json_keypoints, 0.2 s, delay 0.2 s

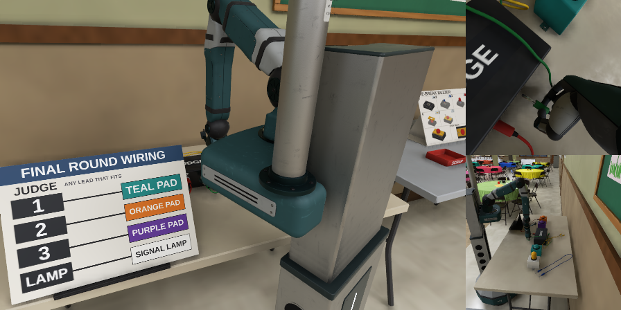R 425 -64 29, 29 53 -80, -38 -70 -60, 1, tips 17 35 106, 19 57 109, 7 45 62. Base. Camera -287 526 583, 64 -65 -41, -70 -71 4
{"arm": {"points": [390.2, -127.1, 124.8, 428.8, -56.3, 35.3, 420.6, -71.2, 22.5], "thumb": [17.0, 34.8, 106.0], "index": [18.6, 57.0, 108.6], "middle": [6.7, 45.1, 62.0]}, "base": [0.0, 0.0, 0.000]}

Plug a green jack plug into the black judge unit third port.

{"arm": {"points": [394.2, -128.6, 128.4, 432.2, -58.0, 38.6, 424.5, -72.0, 26.5], "thumb": [18.9, 44.3, 101.5], "index": [20.4, 47.0, 103.0], "middle": [6.6, 45.1, 62.7]}}
